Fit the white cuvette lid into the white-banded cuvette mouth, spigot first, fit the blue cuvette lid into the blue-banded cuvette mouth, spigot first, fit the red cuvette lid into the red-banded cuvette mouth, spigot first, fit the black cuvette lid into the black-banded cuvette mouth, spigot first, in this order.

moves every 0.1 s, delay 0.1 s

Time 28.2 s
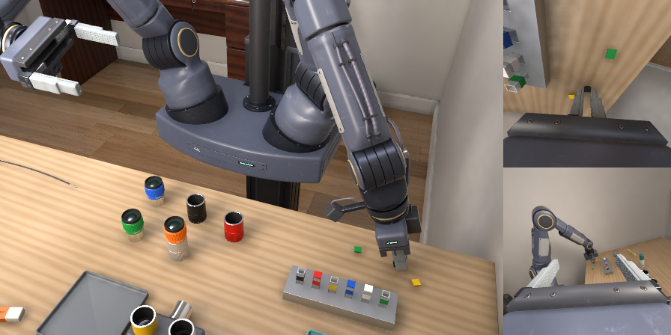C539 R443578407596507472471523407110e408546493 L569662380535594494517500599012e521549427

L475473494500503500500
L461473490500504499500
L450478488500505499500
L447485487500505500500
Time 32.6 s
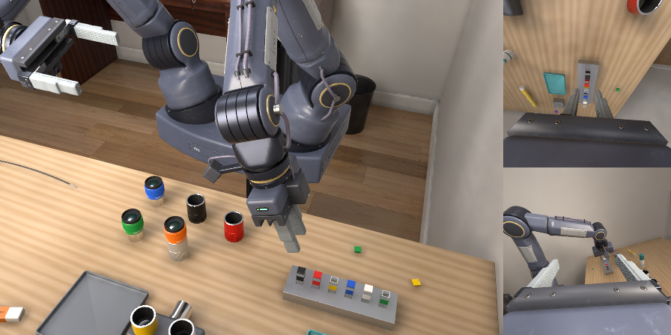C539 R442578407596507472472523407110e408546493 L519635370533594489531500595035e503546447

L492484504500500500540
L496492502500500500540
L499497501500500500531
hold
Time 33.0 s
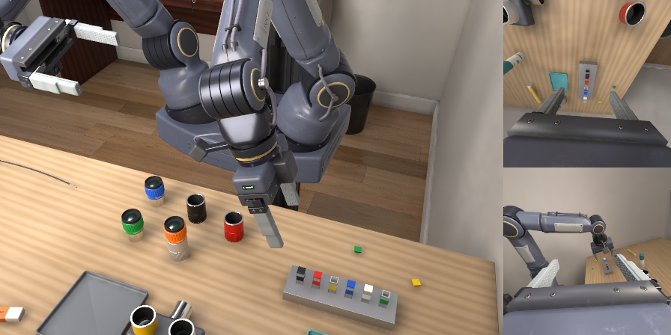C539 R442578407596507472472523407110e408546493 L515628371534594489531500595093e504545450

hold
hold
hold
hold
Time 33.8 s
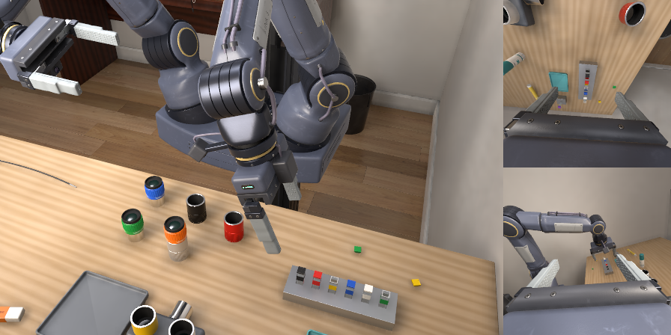C539 R442578407596507472471523407110e408546493 L515628371534594489531500595110e504545450

hold
hold
hold
hold
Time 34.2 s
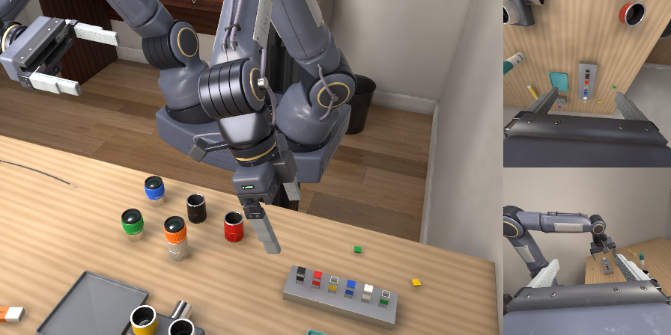C539 R442578407596507472471523407110e408546493 L515628371534594489531500595110e504545450

done
